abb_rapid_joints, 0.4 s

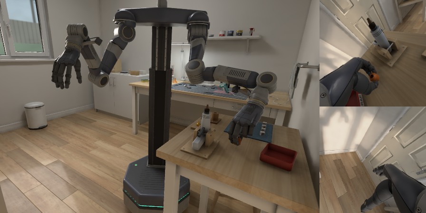R joints 57 36 -37 110 32 -98 -2, 473 -338 212, 0 0 -100, 100 0 0, 96, tips 15 -12 123, 21 106 124, 4 106 125, -13 107 122, -28 104 102. L joints -2 53 69 56 -12 -91 -100, 564 321 37, -1 -1 -100, -65 76 0, 18, tips 15 -33 123, 24 -66 125, 5 -65 125, -10 -43 56, -22 -42 51. Torso joints 628. Base. Camera 1178 45 335, -96 -3 -28, -4 100 3
T_ROB_R: MoveAbsJ [57.2,35.6,-37.2,109.7,32.1,-98.3,-2.3], vmax, fine, tool0;
T_ROB_R: g_MoveTo 96.0;
T_ROB_R: Set_thumb [14.9,-12.0,123.1];
T_ROB_R: Set_index [21.1,105.6,124.2];
T_ROB_R: Set_middle [3.9,106.3,125.3];
T_ROB_R: Set_ring [-12.5,106.7,121.6];
T_ROB_R: Set_little [-28.1,104.4,102.2];
T_ROB_L: MoveAbsJ [-1.9,53.0,68.7,55.7,-11.9,-90.8,-100.0], vmax, fine, tool0;
T_ROB_L: g_MoveTo 18.0;
T_ROB_L: Set_thumb [15.5,-32.7,123.4];
T_ROB_L: Set_index [24.0,-66.3,124.9];
T_ROB_L: Set_middle [5.1,-65.1,125.0];
T_ROB_L: Set_ring [-9.9,-42.6,55.6];
T_ROB_L: Set_little [-21.8,-41.9,50.7];
Set_torso [627.9];
Set_base [0.0,0.0,0.0];

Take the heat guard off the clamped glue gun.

T_ROB_L: MoveAbsJ [-2.0,51.1,69.7,54.3,-10.6,-86.2,-99.2], vmax, fine, tool0;
T_ROB_L: g_MoveTo 3.9;
T_ROB_L: Set_thumb [16.5,-54.7,115.4];
T_ROB_L: Set_index [22.0,-55.4,121.9];
T_ROB_L: Set_middle [6.0,-53.1,121.0];
T_ROB_L: Set_ring [-10.1,-42.1,55.9];
T_ROB_L: Set_little [-21.3,-41.5,51.1];
Set_base [0.1,-0.1,0.0];
